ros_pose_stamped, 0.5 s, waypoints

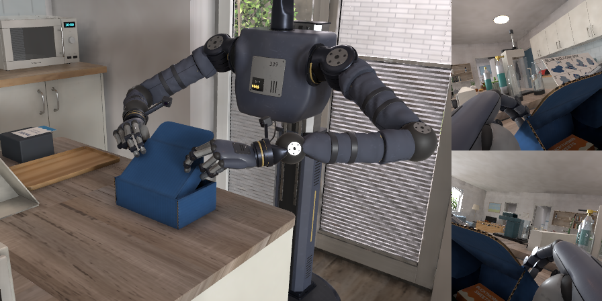R 587 -40 984, 28 70 -65, 75 26 61, 41, tips 16 18 125, 24 74 126, 6 74 125, -10 40 66, -22 39 60. L 578 134 984, 35 -67 -65, -77 19 -61, 40, tips 15 -20 125, 23 -75 126, 6 -75 125, -10 -40 66, -21 -39 60. Base. Camera 1328 833 1379, -73 -60 -32, -64 77 2
right_pose: {position: {x: 0.5872, y: -0.0403, z: 0.9841}, orientation: {x: -0.444, y: -0.793, z: -0.414, w: 0.053}}
right_gripper: {position: 0.0407}
right_thumb: {thumb_x: 0.0157, thumb_y: 0.0184, thumb_z: 0.1250}
right_index: {index_x: 0.0239, index_y: 0.0739, index_z: 0.1256}
right_middle: {middle_x: 0.0058, middle_y: 0.0743, middle_z: 0.1254}
right_ring: {ring_x: -0.0098, ring_y: 0.0405, ring_z: 0.0663}
right_little: {little_x: -0.0215, little_y: 0.0392, little_z: 0.0597}
left_pose: {position: {x: 0.5779, y: 0.1344, z: 0.9842}, orientation: {x: 0.482, y: -0.771, z: 0.416, w: 0.032}}
left_gripper: {position: 0.0398}
left_thumb: {thumb_x: 0.0148, thumb_y: -0.0198, thumb_z: 0.1249}
left_index: {index_x: 0.0234, index_y: -0.0745, index_z: 0.1255}
left_middle: {middle_x: 0.0063, middle_y: -0.0746, middle_z: 0.1255}
left_ring: {ring_x: -0.0097, ring_y: -0.0403, ring_z: 0.0661}
left_little: {little_x: -0.0209, little_y: -0.0393, little_z: 0.0601}
base: {forward: 0.0000, left: 0.0000, turn_left: 0.000}

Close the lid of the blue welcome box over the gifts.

right_pose: {position: {x: 0.5876, y: -0.0404, z: 0.9811}, orientation: {x: -0.443, y: -0.793, z: -0.415, w: 0.052}}
right_gripper: {position: 0.0370}
right_thumb: {thumb_x: 0.0162, thumb_y: 0.0213, thumb_z: 0.1242}
right_index: {index_x: 0.0239, index_y: 0.0722, index_z: 0.1256}
right_middle: {middle_x: 0.0068, middle_y: 0.0740, middle_z: 0.1253}
right_ring: {ring_x: -0.0099, ring_y: 0.0405, ring_z: 0.0665}
right_little: {little_x: -0.0213, little_y: 0.0393, little_z: 0.0597}
left_pose: {position: {x: 0.5783, y: 0.1341, z: 0.9811}, orientation: {x: 0.482, y: -0.771, z: 0.415, w: 0.032}}
left_gripper: {position: 0.0385}
left_thumb: {thumb_x: 0.0154, thumb_y: -0.0201, thumb_z: 0.1241}
left_index: {index_x: 0.0233, index_y: -0.0741, index_z: 0.1255}
left_middle: {middle_x: 0.0066, middle_y: -0.0731, middle_z: 0.1256}
left_ring: {ring_x: -0.0098, ring_y: -0.0404, ring_z: 0.0655}
left_little: {little_x: -0.0207, little_y: -0.0394, little_z: 0.0601}
